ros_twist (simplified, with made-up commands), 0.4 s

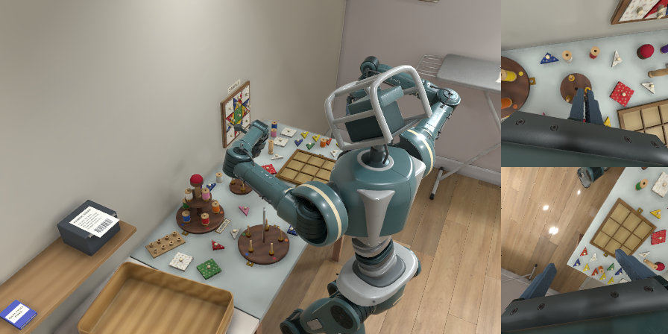R 390 -429 302, 0 1 -100, 42 91 0, 110. L 621 -1 146, 42 -1 -91, -3 -100 0, 5. Base. Camera -520 916 1241, 61 -50 -61, -64 -77 -1

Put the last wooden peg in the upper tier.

right_twist: {linear: {x: 0.000, y: 0.000, z: 0.000}, angular: {x: 0.00, y: 0.00, z: 0.00}}
right_gripper: {position: 0.110}
left_twist: {linear: {x: 0.020, y: -0.040, z: -0.156}, angular: {x: 0.00, y: 0.00, z: -0.09}}
left_gripper: {position: 0.000}
cmd_vel: {linear: {x: 0.000, y: 0.000}, angular: {z: 0.000}}
